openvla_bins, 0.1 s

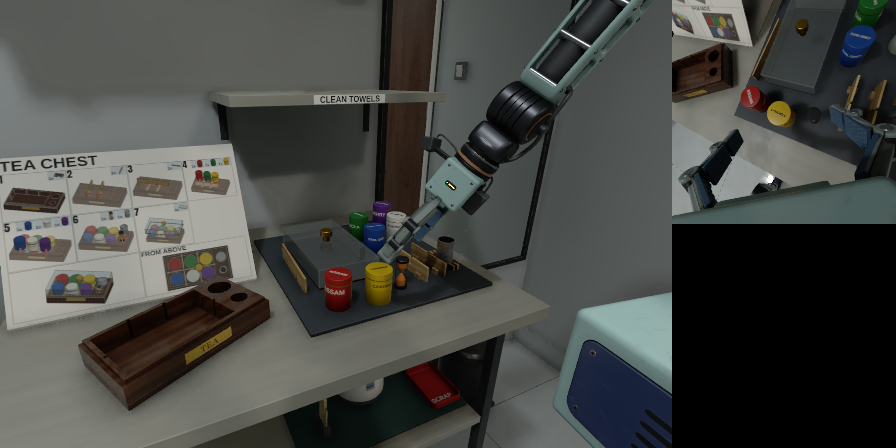R 115 41 654, -52 71 48, 51 -20 84, 138. Camera 393, 0 -93 -36

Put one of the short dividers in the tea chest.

135 122 136 132 146 133 255
